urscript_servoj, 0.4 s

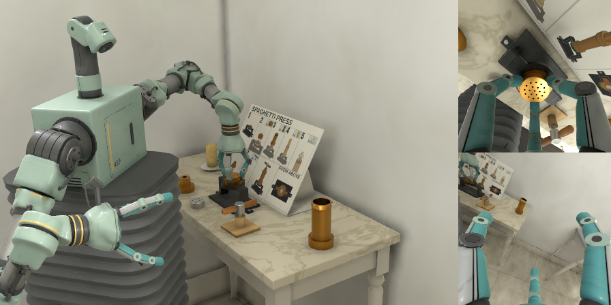R joints -11 38 53 135 -95 95 -144, 325 -308 283, 60 77 -21, 78 -62 -5, 142, tips 0 -82 147, 71 41 147, -71 41 147. L joints 41 94 -55 137 -127 93 51, 268 414 99, 0 0 -100, 82 57 0, 43, tips 0 30 146, 26 -15 145, -26 -15 145. Torso joints 303. Base. Camera 819 -1272 807, -30 90 -33, 95 30 -4
servoj([-0.1944, 0.6707, 0.9249, 2.3542, -1.6533, 1.6536, -2.5151]) # right
rq_move(0) # right
set_thumb([0.000, -0.082, 0.147]) # right
set_index([0.071, 0.041, 0.147]) # right
set_middle([-0.071, 0.041, 0.147]) # right
servoj([0.7120, 1.6389, -0.9655, 2.3857, -2.2127, 1.6276, 0.8970]) # left
rq_move(177) # left
set_thumb([0.000, 0.030, 0.146]) # left
set_index([0.026, -0.015, 0.145]) # left
set_middle([-0.026, -0.015, 0.145]) # left
set_torso([0.303])
set_base([0.000, 0.000, 0.0000])

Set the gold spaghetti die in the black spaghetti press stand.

servoj([-0.1936, 0.6713, 0.9253, 2.3546, -1.6532, 1.6536, -2.5139]) # right
servoj([0.7132, 1.6393, -0.9613, 2.3868, -2.2098, 1.6334, 0.8757]) # left
rq_move(172) # left
set_thumb([0.000, 0.032, 0.146]) # left
set_index([0.028, -0.016, 0.145]) # left
set_middle([-0.027, -0.016, 0.145]) # left
set_base([0.000, 0.000, -0.0002])
